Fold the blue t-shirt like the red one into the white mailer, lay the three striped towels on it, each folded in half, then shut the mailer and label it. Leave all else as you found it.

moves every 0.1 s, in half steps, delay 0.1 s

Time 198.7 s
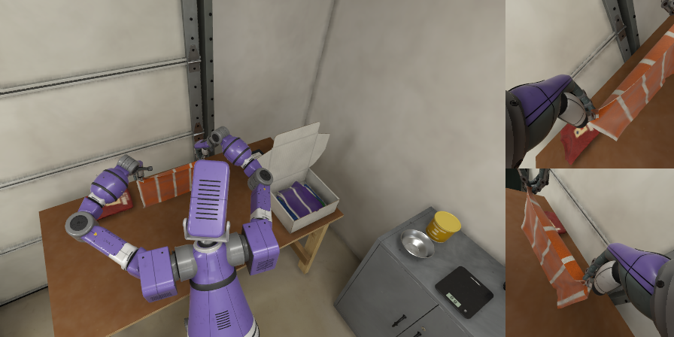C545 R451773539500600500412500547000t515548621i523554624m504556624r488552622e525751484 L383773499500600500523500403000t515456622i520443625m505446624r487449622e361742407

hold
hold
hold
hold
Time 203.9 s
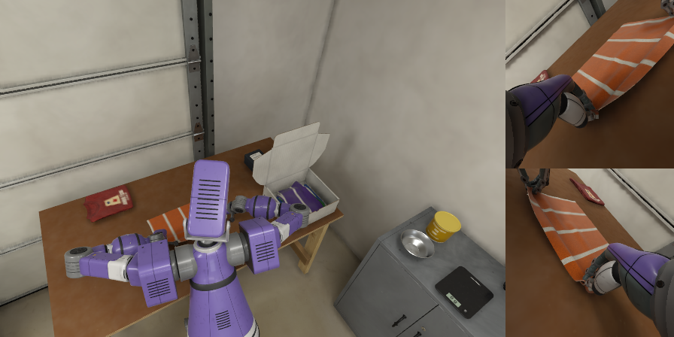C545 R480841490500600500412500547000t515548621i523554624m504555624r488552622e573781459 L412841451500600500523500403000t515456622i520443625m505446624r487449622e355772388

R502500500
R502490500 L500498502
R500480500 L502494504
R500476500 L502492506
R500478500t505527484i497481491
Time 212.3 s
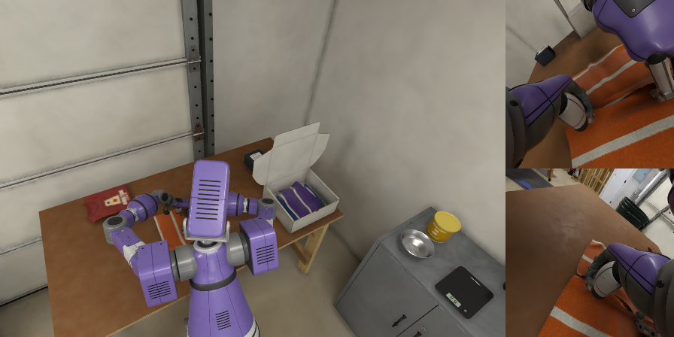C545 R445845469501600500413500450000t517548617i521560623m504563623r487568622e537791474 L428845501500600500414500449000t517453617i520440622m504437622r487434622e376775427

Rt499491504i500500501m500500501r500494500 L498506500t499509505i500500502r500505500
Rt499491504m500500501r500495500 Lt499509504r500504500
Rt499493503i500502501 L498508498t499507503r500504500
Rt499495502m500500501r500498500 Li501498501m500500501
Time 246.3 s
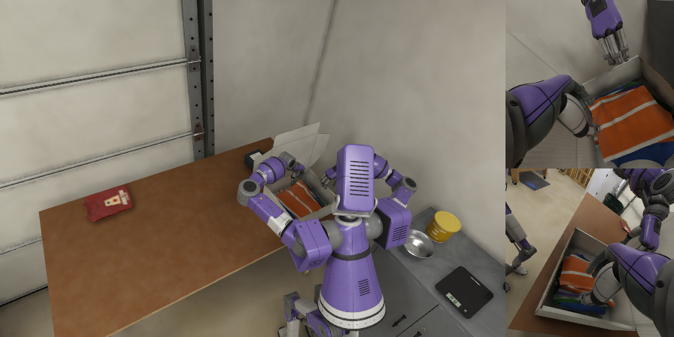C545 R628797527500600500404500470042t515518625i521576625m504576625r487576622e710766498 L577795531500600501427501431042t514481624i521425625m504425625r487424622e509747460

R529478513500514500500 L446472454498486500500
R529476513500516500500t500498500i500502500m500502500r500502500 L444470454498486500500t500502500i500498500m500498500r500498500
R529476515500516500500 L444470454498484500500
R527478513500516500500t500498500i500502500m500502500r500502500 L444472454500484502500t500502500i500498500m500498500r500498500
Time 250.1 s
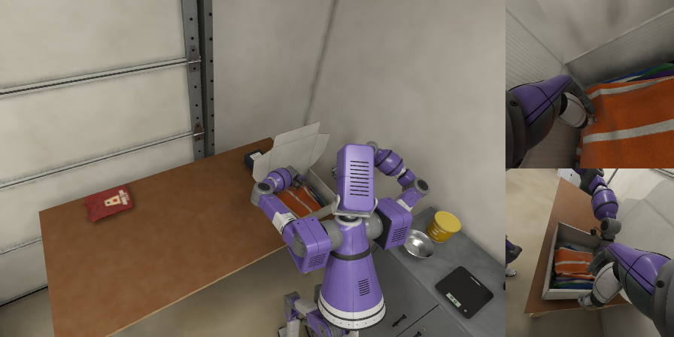C545 R641787533500600500400500494049t515515625i521579625m504579626r487580622e717761491 L589833550500600499442499419004t515462624i521444625m504444626r487443622e528765476

L494508496502502500500
L496508496
L498508500
L500510500
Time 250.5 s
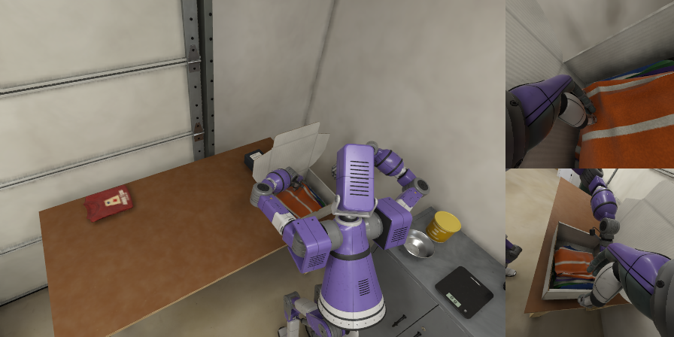C545 R641787533500600500400500494049t515515625i521579625m504579626r487580622e717761491 L588835549500600500441500419004t515462624i521444625m504444626r487443622e527766475

L500510500
L500510500
L500510500
L500510500
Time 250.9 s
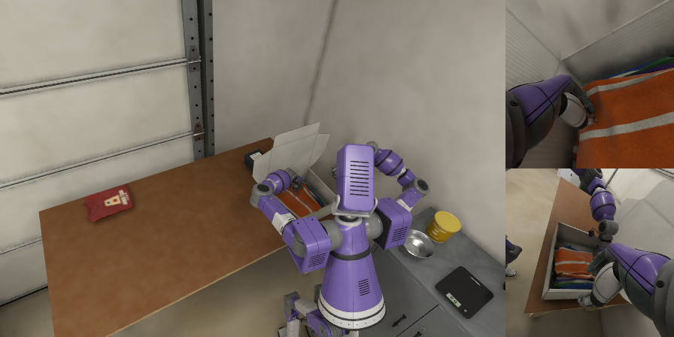C545 R641787533500600500400500494049t515515625i521579625m504579626r487580622e717761491 L588837549500600500441500419004t515462624i521444625m504444626r487443622e528768475

L500510500
L500510500
L500500500
hold
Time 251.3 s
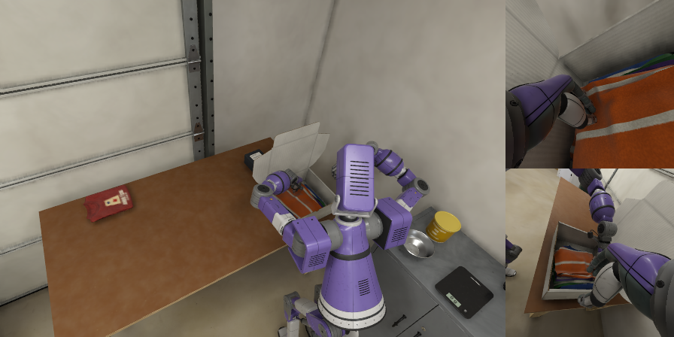C545 R641787533500600500400500494049t515515625i521579625m504579626r487580622e717761491 L588839549500600500441500419004t515462624i521444625m504444626r487443622e528769475

hold
hold
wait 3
L502502500500498500500
L506502502
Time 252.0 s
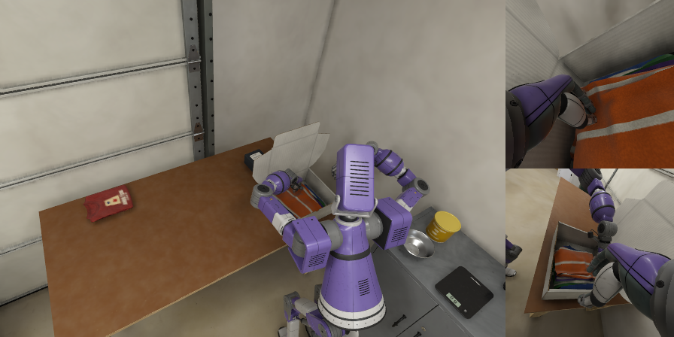C545 R641787533500600500400500494049t515515625i521579625m504579626r487580622e717761491 L588838550500600500442500419004t515462624i521444625m504444626r487443622e528768475

L508502502
L510500504
L512500506
L512500508
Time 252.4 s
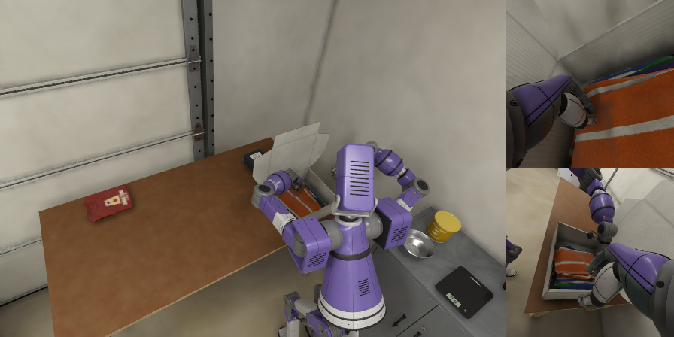C545 R641787533500600500400500494049t515515625i521579625m504579626r487580622e717761491 L590838550500600500442500419004t515463624i521444625m504444626r487443622e530769476

L512500506
L514500507i501500500
L512500506
L510500506
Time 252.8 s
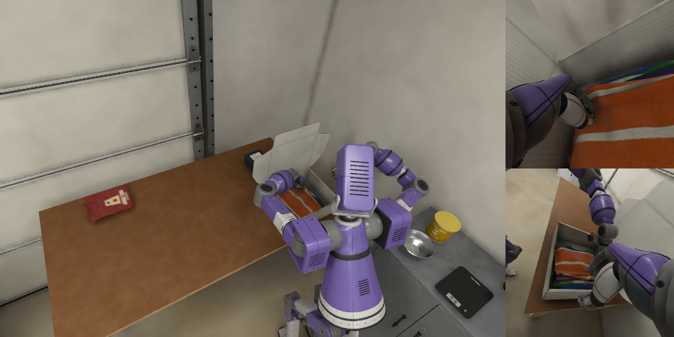C545 R641787533500600500400500494049t515515625i521579625m504579626r487580622e717761491 L592838552500600500442500419004t515463624i521444625m504444626r487443622e532769477

hold
Li499500500
hold
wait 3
L502500502498500498500
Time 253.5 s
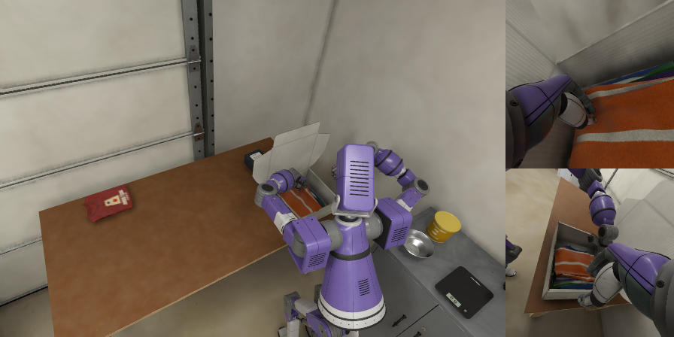C545 R641787533500600500400500494049t515515625i521579625m504579626r487580622e717761491 L593838552500600500442500419004t515463624i521444625m504444626r487443622e533769478

L506500502
L510500504
L512500506
L514498509t501499500
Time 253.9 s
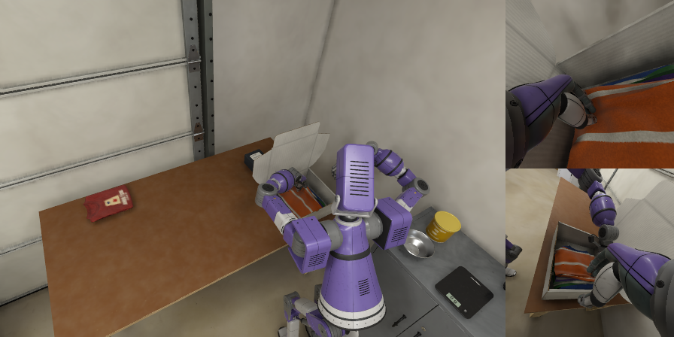C545 R641787533500600500400500494049t515515625i521579625m504579626r487580622e717761491 L594838553501600499442500419004t515463624i521444625m504444626r487443622e534770478

L516498509
L514498509
L514500509t499500500
L514500509t499500500
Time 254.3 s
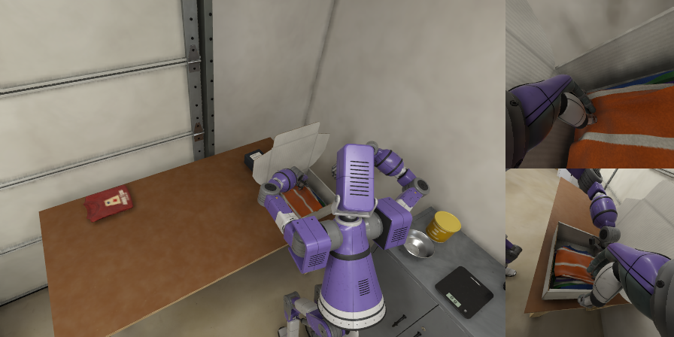C545 R641787533500600500400500494049t515515625i521579625m504579626r487580622e717761491 L597838555501600499442500419004t515462625i521444625m504444626r487443622e538770480

L514500507
L512498506
L510498504
hold
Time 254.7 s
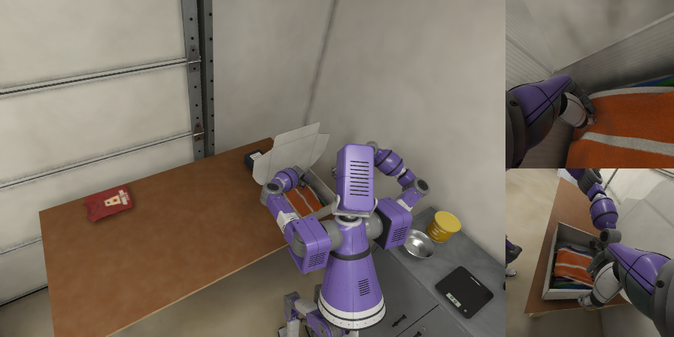C545 R641787533500600500400500494049t515515625i521579625m504579626r487580622e717761491 L600837556501600499442500419004t515463625i521444625m504444626r487443622e540770481

Li501499501
hold
L500500502
Li500499500
hold
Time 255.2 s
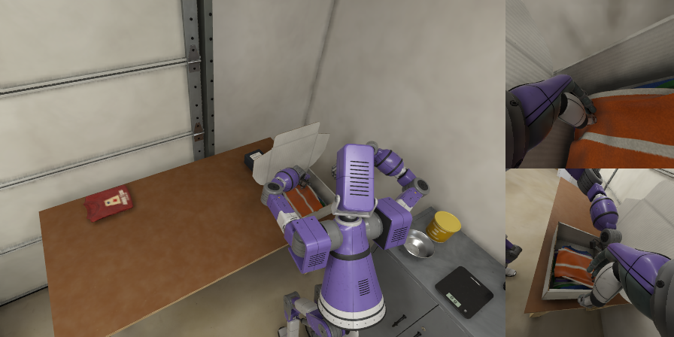C545 R641787533500600500400500494049t515515625i521579625m504579626r487580622e717761491 L600837556501600499442500419004t514463625i521444626m504444626r487443622e541770481

hold
L500484498i500498500
L498464496t501501500m500499500e488472500
L496442492i500498500
L493428486t500502500m500498500r500499500
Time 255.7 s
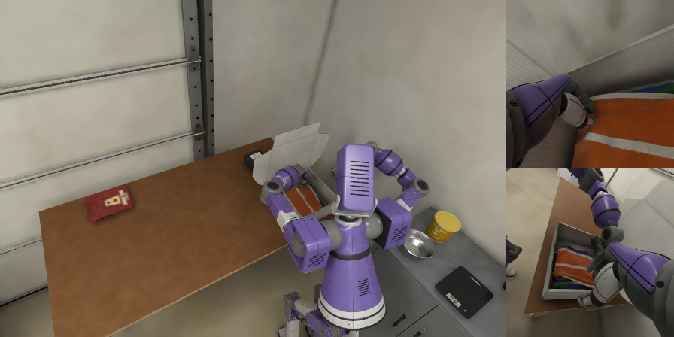C545 R641787533500600500400500494049t515515625i521579625m504579626r487580622e717761491 L600831555501600500442500419005t515463625i521442626m504443626r487443622e538766481

L491422480
L489420478t500502500i500499500m500498500r500498500
L487424475e469452487
L483428473t500502500i500498500m500498500r500498500e467454483
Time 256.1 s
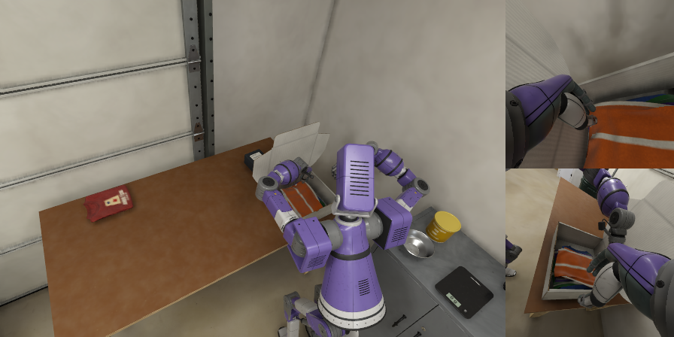C545 R641787533500600500400500494049t515515625i521579625m504579626r487580622e717761491 L598815551501600500442501418009t515465625i521441625m504441626r487441622e531756478

L471438465500498500500r500498500e459460476
L460450460500496500500t500502500i500498500m500498500r500498500e451468468
L448460454498496500500t500502500i500498500m500498500r500498500e444474460
L444464452498496500500r500498500e442478454
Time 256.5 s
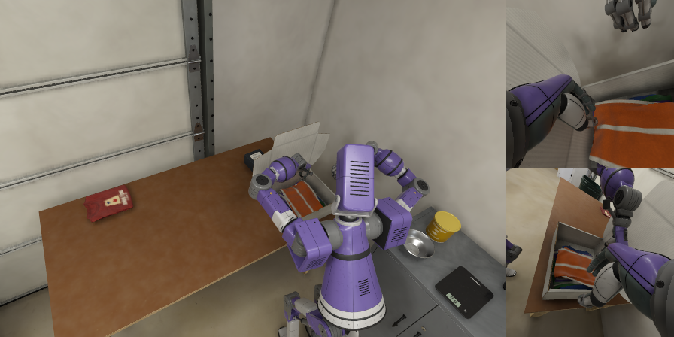C545 R641787533500600500400500494049t515515625i521579625m504579626r487580622e717761491 L590803543501600500444501417013t515467625i521439625m504439626r487439622e521749472

L444468450498494500500t500502500i500498500m500498500r500497500e444476450
L444468450500494502500t500502500i500498500
L442468450500494502500t500503500i500497500m500497500r500497500
L444470450498496500500i500498500m500498500r500499500
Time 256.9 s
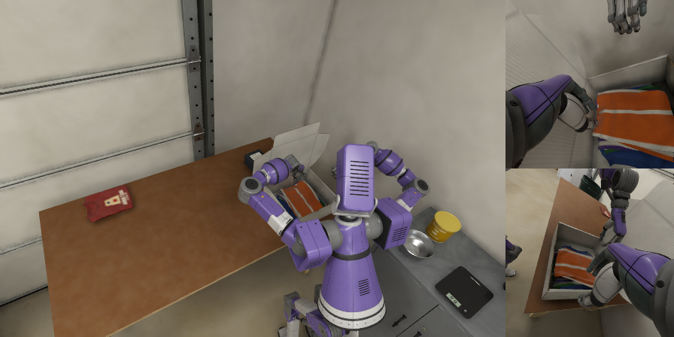C545 R641787533500600500400500494049t515515625i521579625m504579626r487580622e717761491 L578796532500600501447501415018t515470625i521437625m504437626r487436622e510745461

L444468450498494500500t500503500i500497500m500497500r500498500
L444468450498494500500
L442468450t500503500i500497500m500497500r500497500
L442468452498496500500e465486432
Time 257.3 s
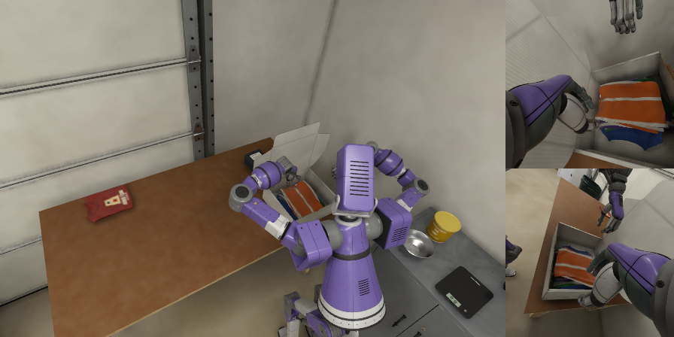C545 R641787533500600500400500494049t515515625i521579625m504579626r487580622e717761491 L566790522500600500450501413024t514472625i521434625m504434626r487434622e501744448

L442468452500494500500t501503500i500498500m500498500r500497500e471488435
L446468452500494502500
L454474458i500498500m500498500
L467482471498496500500t500501500
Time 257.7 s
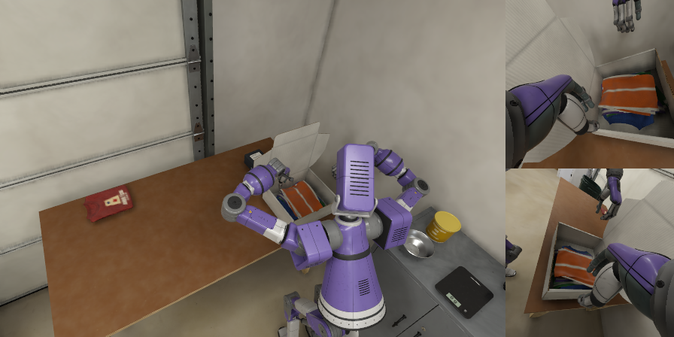C545 R641787533500600500400500494049t515515625i521579625m504579626r487580622e717761491 L555783512500600501454501411029t515475625i521432625m504432626r487431622e495742434

L483490485498498500500
hold
hold
hold
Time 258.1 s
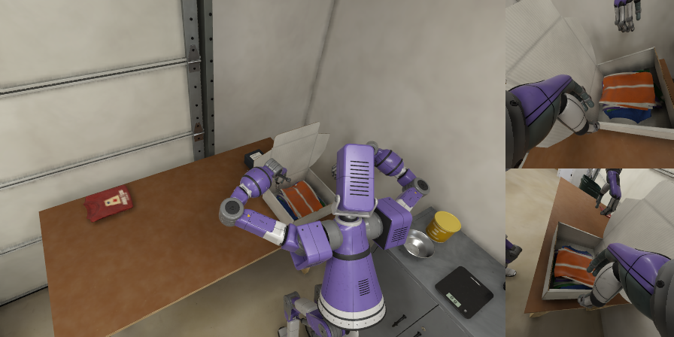C545 R641787533500600500400500494049t515515625i521579625m504579626r487580622e717761491 L553782510500600500455500411030t515476625i521431625m504430626r487431622e494742432

R500490506500506500500 L498494500500494500500t500501500i500499500m500499500r500498500
R497480514500514500500 L494484500500488500500t500502500i500498500m500498500r500497500
R497466522500524500500 L490472500500480500500t500503500i500498500
R497458528500530500500 L488466498500474500500t500502500
